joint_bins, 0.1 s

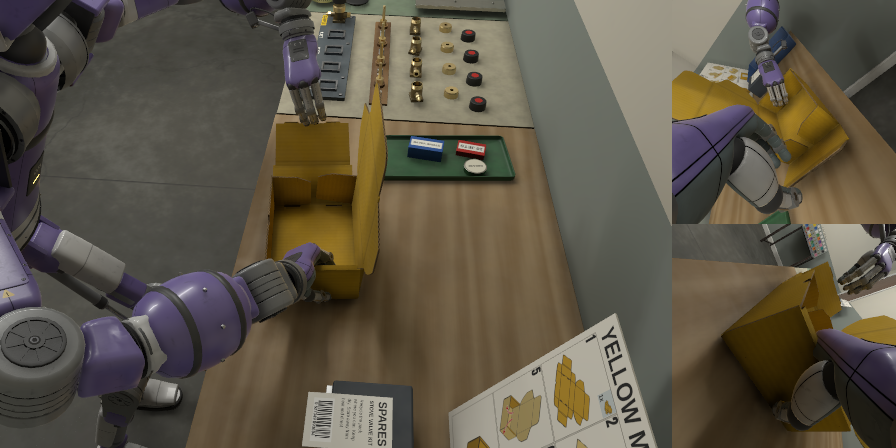R joints 108 54 -100 102 112 -24 -83, 535 -100 21, 50 18 -85, -16 98 12, 7, tips 13 36 123, 21 58 124, 4 58 124, -13 57 121. L joints 89 72 -52 112 106 -65 -53, 473 230 145, 22 -2 -97, -14 99 -5, 34, tips 15 -23 125, 21 -71 125, 3 -71 125, -13 -72 122. Torso joints 368. Base. Camera 604 -723 813, -5 70 -71, 100 9 1

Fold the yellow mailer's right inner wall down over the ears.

128 128 128 128 128 128 128 0 128 128 128 128 128 128 128 128 128 128 128 128 130 131 123 112 149 121 111 89 128 128 128 128 128 128 128 128 128 128 128 128 128 128 128 128
